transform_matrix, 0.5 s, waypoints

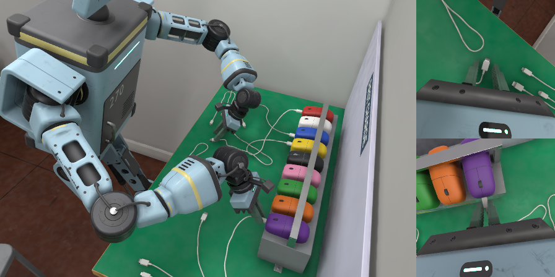R 584 -228 128, 48 -8 -87, -14 -99 1, 11. L 370 180 34, -50 -15 -85, -29 96 0, 30. Base. Camera 556 -798 917, -16 72 -67, 97 24 3
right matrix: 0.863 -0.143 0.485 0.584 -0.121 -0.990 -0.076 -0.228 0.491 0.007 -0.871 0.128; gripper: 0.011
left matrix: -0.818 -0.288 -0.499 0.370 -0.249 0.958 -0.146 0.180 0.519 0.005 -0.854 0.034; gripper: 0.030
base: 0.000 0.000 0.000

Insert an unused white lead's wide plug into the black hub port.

right matrix: 0.850 -0.135 0.509 0.580 -0.114 -0.991 -0.073 -0.229 0.515 0.004 -0.857 0.128; gripper: 0.000
left matrix: -0.816 -0.288 -0.501 0.373 -0.249 0.958 -0.146 0.180 0.522 0.006 -0.853 0.033
base: 0.001 0.000 0.001
